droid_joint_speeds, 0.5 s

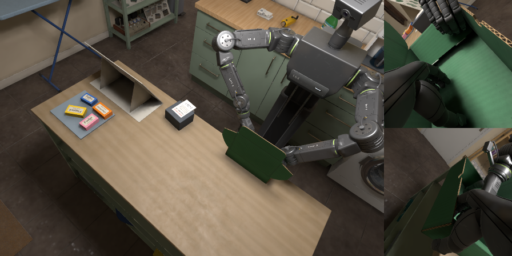R joints 93 45 -138 118 37 -13 21, 391 -112 883, 16 -2 -99, 13 99 1, 52, tips 13 8 104, 18 72 105, 3 72 105, -11 71 102, -23 73 92. L joints 93 18 -143 92 -18 2 104, 472 31 854, 5 1 -100, -22 98 -1, 58, tips 13 -3 104, 17 -73 105, 3 -75 105, -11 -75 102, -24 -77 91. Torso joints 807. Base. Camera 1210 35 1918, -51 -30 -81, -63 77 12

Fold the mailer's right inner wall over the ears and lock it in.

[-0.13, 0.07, 0.12, -0.05, -0.05, -0.03, 0.06, 0.43, 0.000, 0.012, 0.000, 0.000, 0.000, 0.000, 0.002, 0.002, 0.000, 0.002, -0.004, 0.001, 0.000, -0.014, 0.000, 0.00, 0.00, 0.00, 0.00, 0.00, 0.00, 0.00, 0.29, 0.000, 0.000, 0.000, 0.000, 0.000, 0.000, 0.000, 0.000, 0.000, 0.000, 0.000, 0.000, 0.000, 0.000, 0.000, 0.000, 0.000, 0.000, 0.000]
